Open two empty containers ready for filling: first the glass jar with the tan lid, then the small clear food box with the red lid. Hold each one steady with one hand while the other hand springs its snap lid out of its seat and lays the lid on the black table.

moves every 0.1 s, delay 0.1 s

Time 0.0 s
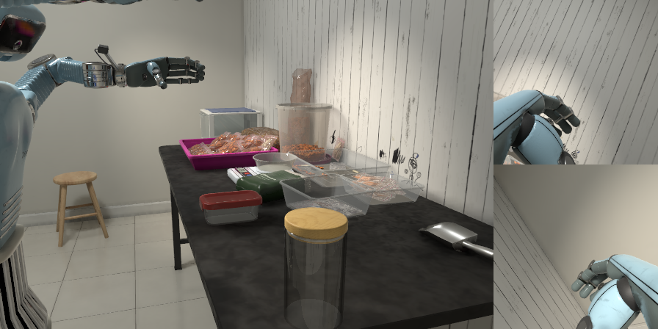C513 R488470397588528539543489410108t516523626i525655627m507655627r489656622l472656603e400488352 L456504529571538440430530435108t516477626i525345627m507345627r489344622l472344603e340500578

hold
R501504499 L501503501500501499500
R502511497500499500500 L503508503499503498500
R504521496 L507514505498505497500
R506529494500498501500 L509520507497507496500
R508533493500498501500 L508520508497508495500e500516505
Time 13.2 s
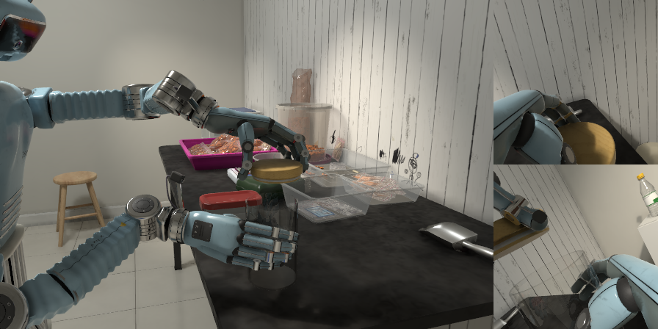C513 R512578427572534560566491426101t516532627i525650626m506649627r488646622l472641606e407587373 L514546433517587453402508479104t516469626i525349626m506348626r488356622l473357606e431520512

R517495466e499485479 L514499517499500500500
R520497461e499482477 L514501517499500499500
R520498462e498484481 L514505517499499499500
R517499466e498487485 L512510515498499500500
R512501474e498491490 L509519512498500500500
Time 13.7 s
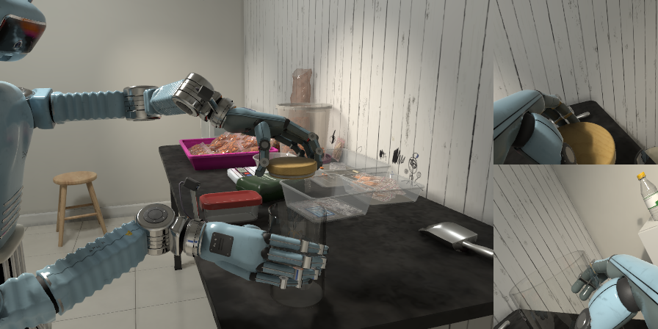C513 R522577407572534561567492426101t516532627i525650626m506649627r488646622l472641606e406578362 L522549442517586451403507479104t516469626i525349626m506348626r488356622l473357606e431522516

R508503483e498496495 L506530509498500499500
R504505491e498500499 L503539505498499499500
R501506496e498503501 L500545502498499499500
R500503499i499479504r501498500e499502502 L499547500498500499500
R499501499e500501501 L499548500498500500500
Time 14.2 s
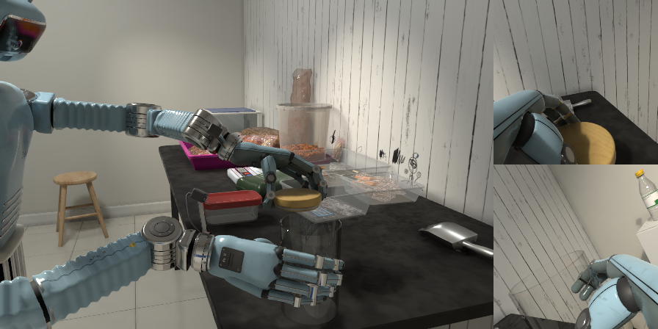C513 R525579402572534560566491426101t516532627i525650626m506649627r488646622l472641606e406578361 L524571444518584448403507478104t516469626i525349626m506348626r488356622l473357606e429536518

R499501499e500501500 L500546500501499501500
Re500501500 L499543499504499502500
L499534499505499501500
L499527500504499501500
L500519500
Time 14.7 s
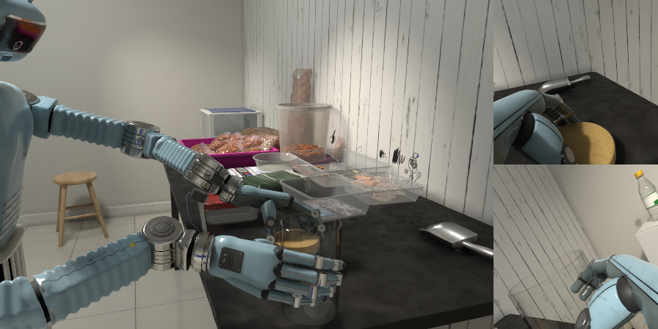C513 R525580402572534560566491425101t516532627i525650626m507649627r489647622l472641606e406578361 L524592444517587453403506477104t516469626i525349626m506348626r488356622l473358606e428547513

L500513500
L499510500501500500500
L499508500
L500504500t500484501r501501499
L500501500
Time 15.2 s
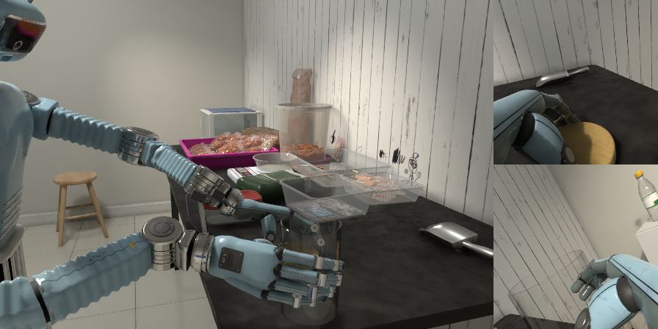C513 R525580402572534560566491425101t516532627i525650626m507649627r489647622l472641606e406578361 L524598444516587454403506477104t516469626i525349626m506348626r489355622l473357606e427550511

hold
hold
R499499500
Li498520504r501503500
R500499500 Lt500493499i499513503m501508501r500505502
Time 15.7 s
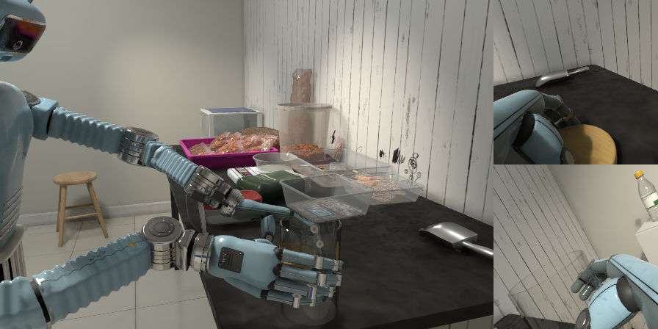C513 R525580402572534560566491425101t516532627i525650626m507649627r489647622l472641606e406578361 L523598444516587454403506477091t516462628i525355627m506354627r489356621l473358606e427549511

hold
Lt501485500r500503501
R499499500
hold
Lr501502501
Rt499512502i498480504m500488501 Lt499485502i498518503
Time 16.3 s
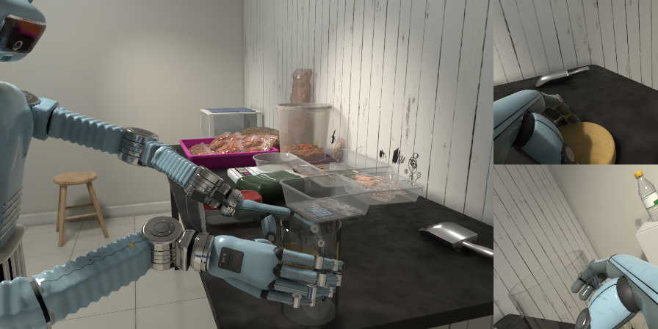C513 R525580402572534560566491425101t516532627i525650626m507649627r489647622l472641606e406578361 L524598444516587454403506477104t517469626i525348626m507348626r488355622l473357606e427550511

Rt500506502i499490503m500494501r500499500 Lt499492504i499509502m500506501r500501500
Rt500499500i500501500m500501500r500501500 Lt500501501i500500501m500500501r500501500
Rt500498500i500503500m500503500r500503500l500503500 Lt500502501i500497500m500497500r500498500l500497500
Rt501497498i500505499m500505500r500504500l501502501 Lt501508497i500493499m500494499r500495500l501499501
Rt500491498i500506500m500506500r500508500l500511499 Lt500511498i500495500m500496500r500488500l499485495
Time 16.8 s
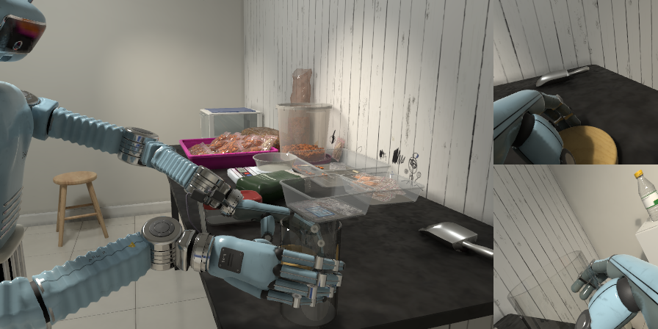C513 R525580402572534560566491426105t516530628i525652626m506651627r489648622l472643606e406578361 L524598444516587454403506477105t516469628i525347626m507347627r488354622l472356606e427550511

Rt500490497r500507500l500512497 Lt500507498l500491498
R500500500t500492498i500501501m500502500l499509496 Li500501501r500494500
Rt500498500 Lm500501501l501500500
Rt500502501
Rl501500500
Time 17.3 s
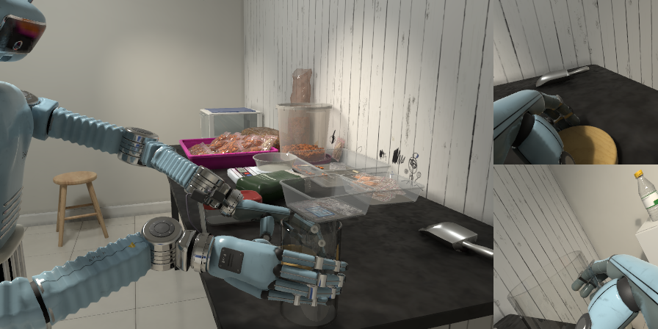C513 R525580402572534560566491426108t516521626i525656627m507656627r489656622l472656603e406578361 L524598444516587454403506477108t516478626i525344627m507344627r488344622l473346604e427550511

Rl501500500
Rl500499501
Rl499500500
hold
hold
Rl501500500
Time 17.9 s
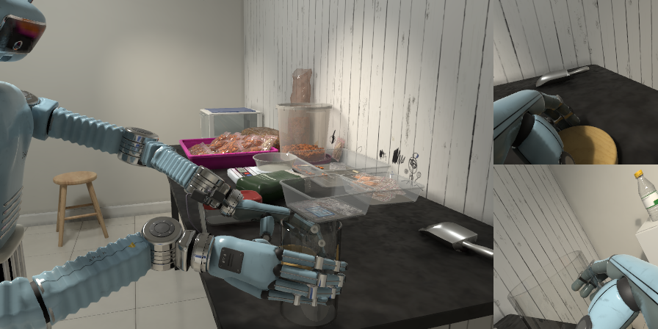C513 R525580402572534560566491425108t516524627i525656627m507656627r489656622l472655603e406578361 L524598444516587454403506477108t516478626i525344627m507345627r488344622l473344603e427550511

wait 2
R497498498 L500497500
R494496493 L500493500
R490494489 L499489500
R487492488 L499487501
R482488484 L499485501
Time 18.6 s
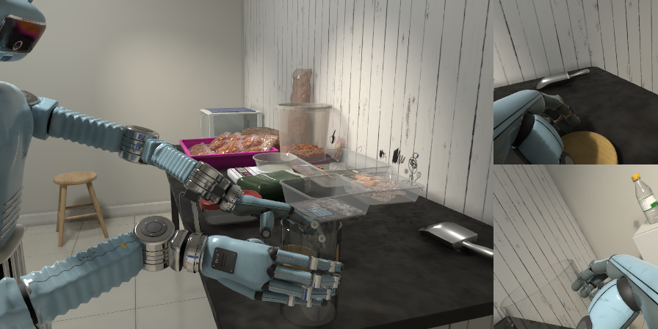C513 R521577398572534560566491425108t516524627i525656627m507656627r489656622l473655603e401576357 L524594444516587454403506477108t516478626i525344627m507345627r488344622l473344603e428548512

R476484479e479482477 L498481501
R476477481498498499500e478476475 L495481502501501499500
R480471488495496497500e481473477 L491484505504504498500
R486468497491493495500e486473481 L487487507506507496500
R492468505489490493500e491476485 L484490510507508495500
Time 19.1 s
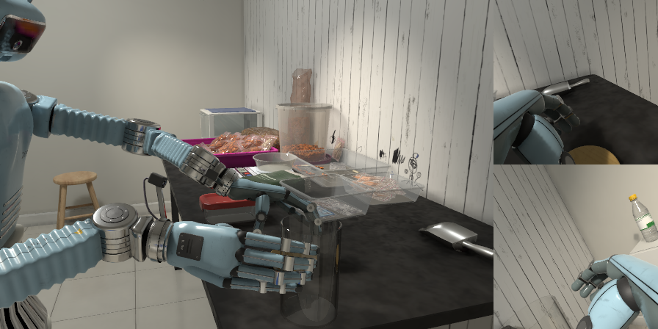C513 R509564390570536562570483431108t516524626i525656627m507656627r489656622l473655603e391563345 L520585446517589458402511483108t516478626i525344627m507345627r488344622l473344603e428543519

R496468509488490493500e497477488 L481493511508508495500
R498468510487490493500e499476490 L480496511509509495500
R499472510487489492500e498479492 L479496511509509495500
R499479509488489492500 L479495511508509495500
R500484509488490493500 L480496511508509495500
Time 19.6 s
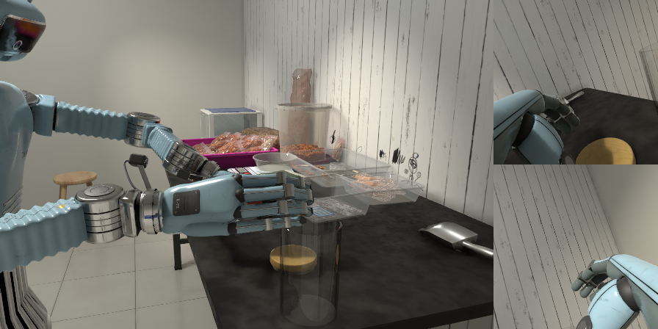C513 R508549396562543566578458454108t516524626i525656627m507656627r489656622l473655603e389551340 L509582453522593470403523502108t516478626i525344627m507345627r488344622l473344603e424541534

R499486512488490493500 L480495511509509495500e493490522
R498487514488490493500 L479495511509508495500e492488521
R498488516488490493500 L480495510508508495500e491490520
R498489519488489493500 L480496511508509495500
R498492521487489493500 L479496511509509495500
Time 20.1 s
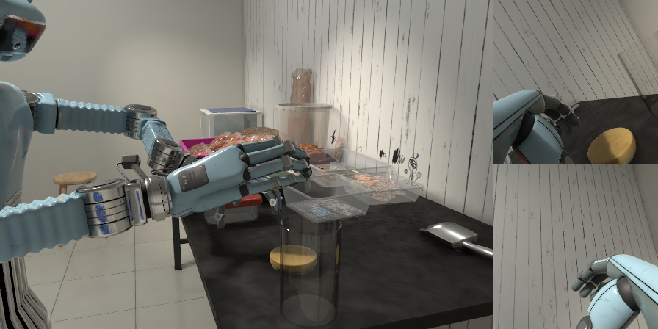C513 R507543404554551567578440483108t516524626i525656627m507656627r489656622l473655603e391548339 L498579460528594481408532522108t516478626i525344627m507345627r488344622l473344603e420536546

R498493524487490492500 L478495512509509495500
R497494526488490493500 L476495514509509495500
R497495529488489493500 L474495515509509495500
R497496531488489493500 L474495515508508495500e484486521
R496497533488490493500 L475496515508508495500
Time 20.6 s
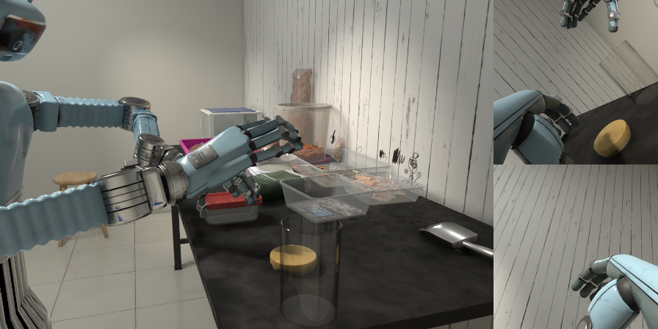C513 R506540419548560563569429515108t516524626i525656627m507656627r489656622l473655603e398547341 L485576468537593491417537542108t516478626i525344627m507345627r488344622l473344603e411531558

R496499535488490493500 L477497515509509495500
R495500538488490493500 L478498515509509495500
R495502541488489493500 L479499515509509495500
R495503544487489493500 L481499515509509495500
R495504545487490493500 L483500514508508495500
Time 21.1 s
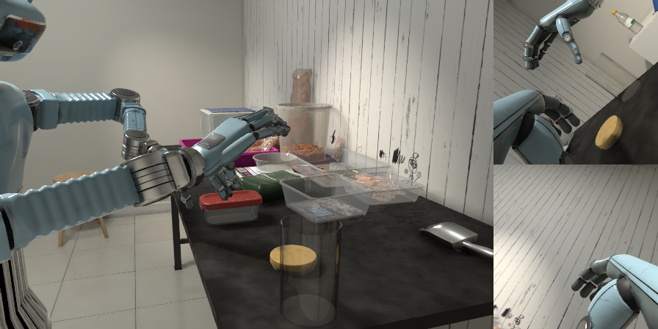C513 R504542441545569557553428545108t516524626i525656627m507656627r489656622l473655603e411542346 L474575476546589500430537562108t516478626i525344627m507345627r488344622l473344603e401525568

R494505546488490493500 L484501514508508495500
R494506546488489493500 L485501514509509495500
R495506542487489493500 L486501513509509495500
R495505538487489493500 L488502513508508495500
R495505535488489493500 L489503513508508495500
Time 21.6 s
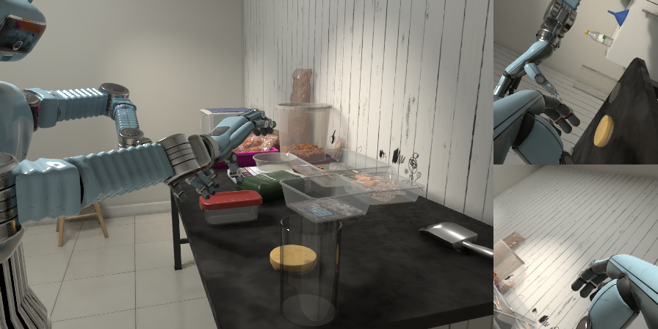C513 R501546465544576548531437571108t516524626i525656627m507656627r489656622l473655603e427532355 L466575484556582506445532577108t516478626i525344627m507345627r488344622l473344603e390522575

R495505535488490493500 L490504512509508495500
R495505536488490493500 L492505512509508495500
R496505535488490493500e523483526 L494506512508508495500
R495506535487489493500e522484528 L495507512508509495500
R495505535487489493500e521483530 L496507512508509495500
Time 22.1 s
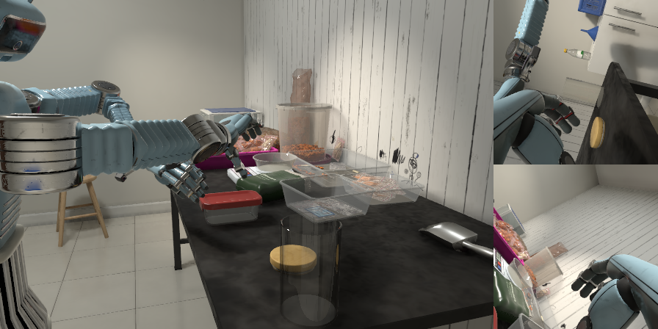C513 R499550484546580538507454588108t516524626i525656627m507656627r489656622l473655603e440523369 L462578491566575509462523590108t516478626i525344627m507345627r488344622l473344603e381521579

R495505536488490493500e519484531 L497509515508508494500
R495506536488490493500e518485534 L498511517509508494500
R495505535488490493500e517489536 L498512519508507495500
R495505534488490493500 L497512517507507496500
R495505531489491493500 L498510514506506496500
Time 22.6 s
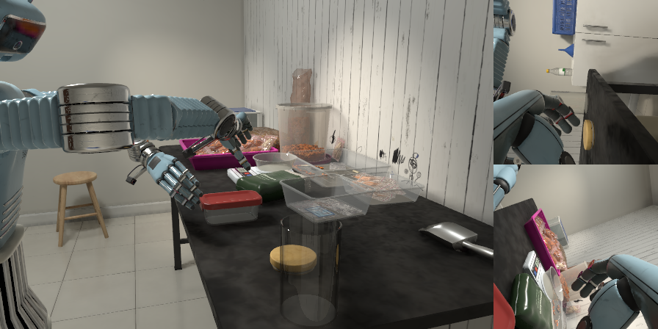C513 R498553501549582529486475596108t516524626i525656627m507656627r489656622l473655603e449517384 L462583500574567509477513597108t516478626i525344627m507345627r488344622l473344603e375524581

R496504526490492494500 L499508512505505496500
R497502520493494496500 L499506510504504498500
R497502514495496497500 L499504507503502498500
R498501508 L499502504502501499500
R499499503500499499500
